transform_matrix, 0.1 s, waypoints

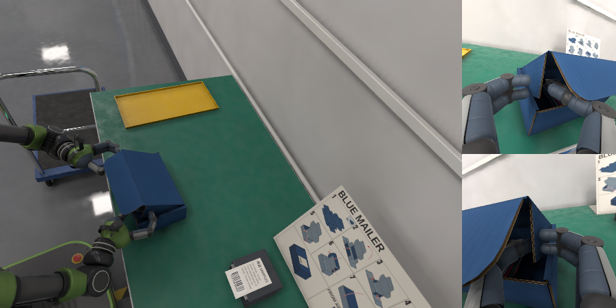R 449 -104 103, 98 21 -3, 21 -97 -11, 0, tips 0 -9 130, 12 9 130, -12 9 130. L 423 115 114, 91 -42 -6, -41 -90 13, 25, tips 0 21 130, 12 -20 130, -12 -22 130. Base. Camera 332 -519 913, 43 48 -76, 85 -50 16
right matrix: 0.047 0.206 0.977 0.449 -0.102 -0.972 0.210 -0.104 0.994 -0.110 -0.025 0.103; gripper: 0.000; thumb: 0.000 -0.009 0.130; index: 0.012 0.009 0.130; middle: -0.012 0.009 0.130
left matrix: 0.110 -0.409 0.906 0.423 0.094 -0.903 -0.419 0.115 0.989 0.131 -0.061 0.114; gripper: 0.025; thumb: 0.000 0.021 0.130; index: 0.012 -0.020 0.130; middle: -0.012 -0.022 0.130
base: 0.000 0.000 0.000

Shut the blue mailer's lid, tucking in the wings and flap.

right matrix: 0.046 0.209 0.977 0.449 -0.104 -0.971 0.213 -0.103 0.993 -0.111 -0.023 0.103; thumb: 0.000 0.000 0.124; index: 0.012 0.003 0.128; middle: -0.012 0.004 0.128
left matrix: 0.274 -0.547 0.791 0.415 0.012 -0.820 -0.572 0.152 0.962 0.166 -0.218 0.134; gripper: 0.040; thumb: 0.000 0.030 0.129; index: 0.012 -0.027 0.131; middle: -0.012 -0.028 0.130
